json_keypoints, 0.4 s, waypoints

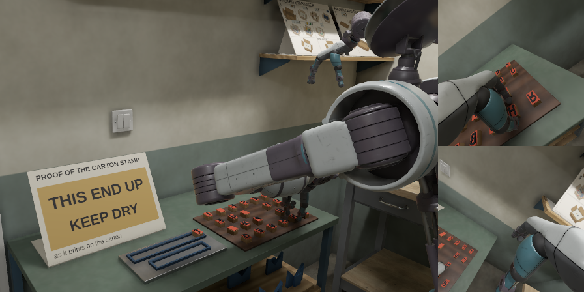R 561 -387 1368, 0 0 -100, 100 0 0, 119, tips 21 -14 152, 30 130 154, 6 130 155. L 503 -176 858, 0 0 -100, -99 10 0, 22, tips 21 -29 154, 22 -88 155, 9 -54 93. Base. Camera -314 978 1500, 72 -65 -26, -66 -75 4
{"right": {"points": [561.2, -386.9, 1488.2, 491.9, -386.8, 1368.0, 630.9, -386.7, 1368.3], "thumb": [21.3, -13.6, 151.9], "index": [29.9, 129.6, 153.6], "middle": [5.7, 130.2, 154.5]}, "left": {"points": [503.8, -176.1, 978.4, 482.7, -173.8, 858.4, 524.2, -178.0, 858.3], "thumb": [21.4, -28.9, 153.5], "index": [22.1, -88.0, 154.7], "middle": [8.8, -54.1, 93.1]}, "base": [0.0, 0.0, 0.000]}

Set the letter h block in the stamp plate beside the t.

{"right": {"points": [561.2, -386.8, 1488.3, 491.9, -386.8, 1368.1, 630.9, -386.6, 1368.4]}, "left": {"points": [503.5, -176.1, 974.8, 486.6, -174.2, 854.9, 519.8, -177.6, 854.8], "thumb": [21.5, -33.0, 153.7], "index": [23.0, -83.6, 154.8], "middle": [8.8, -54.1, 93.3]}, "base": [-0.1, -0.2, 0.000]}
